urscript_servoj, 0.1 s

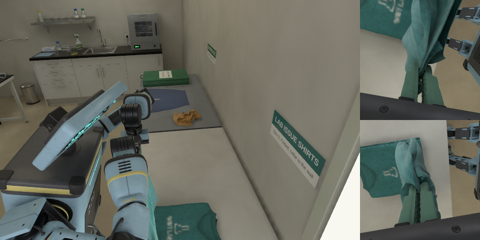R joints 122 32 -71 127 120 -99 8, 273 -96 413, 1 5 -100, -100 -5 -1, 4. L joints 123 34 -72 127 -59 98 11, 274 103 417, 0 -8 -100, -100 -4 0, 7. Torso joints 494. Base. Camera 408 -688 1042, 6 86 -50, 100 -9 -3
servoj([2.1305, 0.5516, -1.2403, 2.2145, 2.0866, -1.7365, 0.1408]) # right
rq_move(246) # right
servoj([2.1491, 0.6003, -1.2503, 2.2197, -1.0342, 1.7088, 0.1978]) # left
rq_move(238) # left
set_torso([0.494])
set_base([0.000, 0.000, 0.0000])

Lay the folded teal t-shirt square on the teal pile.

servoj([2.1293, 0.5528, -1.2375, 2.2518, 2.0940, -1.7203, 0.1741]) # right
rq_move(255) # right
servoj([2.1479, 0.6015, -1.2465, 2.2576, -1.0271, 1.6910, 0.2294]) # left
rq_move(244) # left
